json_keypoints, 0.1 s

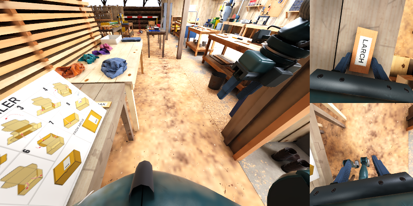R 342 -260 264, 21 15 -97, 3 -99 -14, 60. L -98 807 16, -30 2 -95, 9 100 -1, 58. Base. Camera 113 -7 451, 75 -6 -66, -9 -100 0
{"right": {"points": [317.3, -277.6, 379.7, 341.1, -220.4, 269.4, 343.4, -299.5, 257.9]}, "left": {"points": [-61.6, 804.4, 130.4, -94.6, 845.9, 15.8, -101.5, 767.9, 16.3]}, "base": [0.0, 0.0, 0.000]}

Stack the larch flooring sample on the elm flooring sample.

{"left": {"points": [-61.6, 804.3, 130.6, -95.1, 839.5, 16.1, -100.8, 774.4, 16.4]}}
